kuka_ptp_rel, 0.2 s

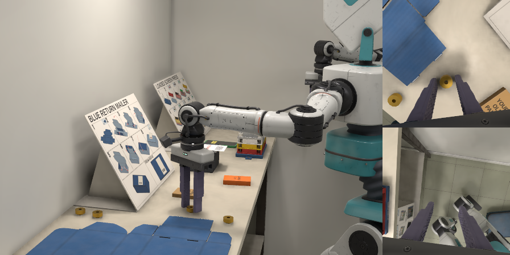R joints 103 47 -82 122 -72 100 -48, 350 -170 148, 0 0 -100, -82 -58 0, 54. L joints 97 120 -96 97 87 -91 68, 184 652 20, 0 0 -100, 100 0 0, 39. Torso joints 269. Base. Camera -861 1591 561, 73 -65 -22, -66 -75 1

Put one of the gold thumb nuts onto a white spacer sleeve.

L: PTP_REL {A1 -0.06, A2 -0.06, A3 -0.65, A4 -0.14, A5 -0.05, A6 0.70, A7 -0.04}
